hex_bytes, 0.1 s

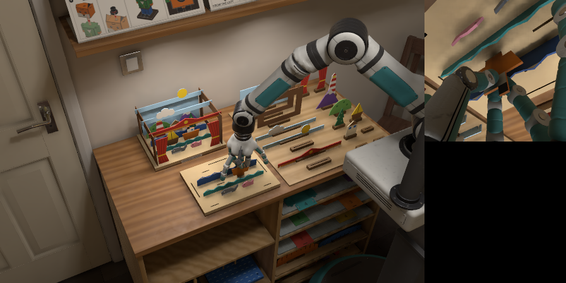R 68 1131 1162, -3 100 8, -43 -9 90, 1, tips 0 -7 146, 89 -29 145, 6 7 148, -6 7 148, -89 -29 145. Base. Camera 1213, -2 66 75, 100 3 0

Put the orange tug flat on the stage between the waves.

80380181C800800800FFF8008047F38008008007FB81880D800800800800800800800800800
